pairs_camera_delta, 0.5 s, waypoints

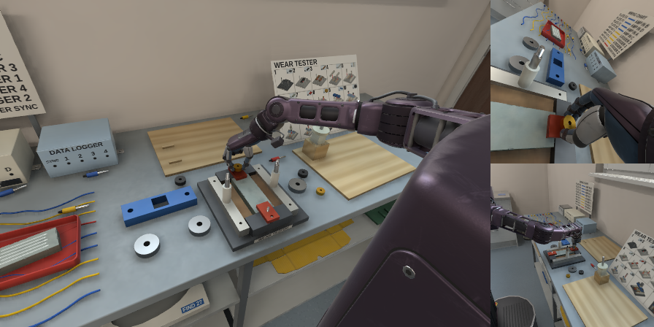R -22 7 713, -7 79 61, -100 -8 -1, 18, tips 12 23 105, 21 52 106, 6 53 105, -8 36 47, -18 35 43. Base. Camera 514, 7 -79 -61

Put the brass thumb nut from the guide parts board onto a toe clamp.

position x=+1 y=-2 z=-2 rotation rx=+0.3 ry=+0.2 rz=+0.0 grip=+15 thumb thumb_x=+0 thumb_y=-9 thumb_z=+0 index index_x=+0 index_y=+11 index_z=-1 middle middle_x=+0 middle_y=+10 middle_z=+0 ring ring_x=+0 ring_y=+0 ring_z=+0 little little_x=+1 little_y=-1 little_z=+1 | base forward=+0 left=+0 turn_left=+0.0
